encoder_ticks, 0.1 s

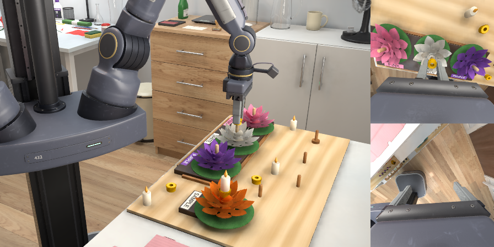R joints 9 8 -10 96 -19 70 -14, 395 -392 283, 0 0 -100, 0 -100 0, 110. L joints 19 14 -37 121 -6 31 -10, 244 464 110, 0 0 -100, 63 -77 0, 22. Torso joints 511. Base. Camera 1106 -193 585, -79 44 -42, 49 87 0
2150,2144,1931,3138,1837,2846,1893,110,2264,2211,1622,3424,1981,2405,1930,22,511,0,0,2048

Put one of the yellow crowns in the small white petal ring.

2150,2144,1931,3138,1837,2846,1893,110,2283,2232,1634,3427,2000,2380,1912,16,511,0,0,2048
